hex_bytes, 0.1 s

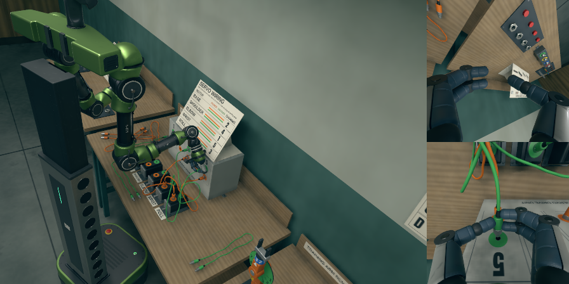R 50 1162 1304, 8 99 6, -63 0 78, 6, tips 0 -12 127, 12 11 130, -12 12 130. L -503 1015 1954, -14 85 51, -93 -29 23, 30, tips 0 24 129, 12 -23 131, -12 -23 131. Base. Camera 1359, 7 59 81, 99 -11 0

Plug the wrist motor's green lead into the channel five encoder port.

800800800800800800FFF8007F580C800800800800800800800800800800800800C30800800800800800800800800800800800800
